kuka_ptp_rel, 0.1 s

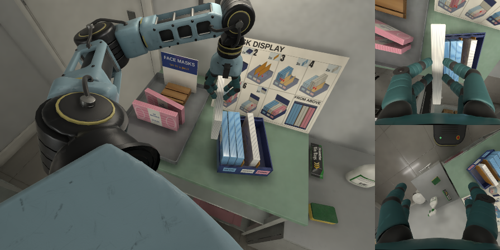R joints 132 41 -109 99 -58 96 144, 440 -165 406, 0 0 -100, 0 100 0, 112, tips 19 -66 131, 19 66 131, -19 66 131, -19 -66 131. L joints 63 69 -55 112 -95 103 -7, 434 316 240, -1 0 -100, 68 -73 -1, 17, tips 19 16 130, 19 -17 130, -19 -17 131, -19 16 131. Torso joints 770. Base. Head 51 54. Camera 99 58 640, 36 45 -81, 78 -62 0

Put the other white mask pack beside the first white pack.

L: PTP_REL {A1 1.10, A2 -4.49, A3 -1.22, A4 -2.18, A5 -1.31, A6 0.56, A7 2.85}
L: GRIP(1.8)
